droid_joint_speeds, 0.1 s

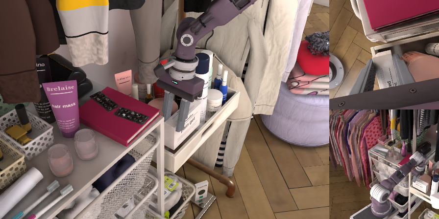R joints -6 80 35 66 -35 41 -60, 600 205 142, -4 21 -98, 98 19 0, 34. Camera 82 695 798, 57 -50 -65, -66 -75 0

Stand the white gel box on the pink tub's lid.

[0.09, -0.41, 0.09, 0.21, 0.13, 0.21, 0.01, 0.73]
